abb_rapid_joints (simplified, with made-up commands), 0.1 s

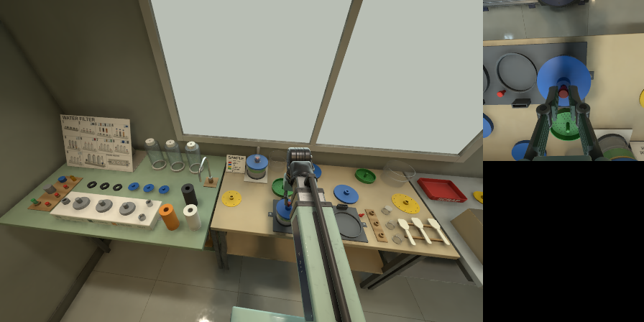R joints -5 97 27 27 -1 -103 5, 537 40 135, -9 -3 -100, 0 100 -3, 15. Torso joints 605. Base. Camera 38 181 801, 73 9 -67, 13 -99 0
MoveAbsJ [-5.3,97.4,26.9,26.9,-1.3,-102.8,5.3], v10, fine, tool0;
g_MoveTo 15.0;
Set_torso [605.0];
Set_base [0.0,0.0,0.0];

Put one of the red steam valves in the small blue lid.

MoveAbsJ [-5.4,96.1,26.0,26.0,-1.3,-101.4,5.3], v60, fine, tool0;
g_MoveTo 9.3;
Set_base [0.0,-0.2,0.0];
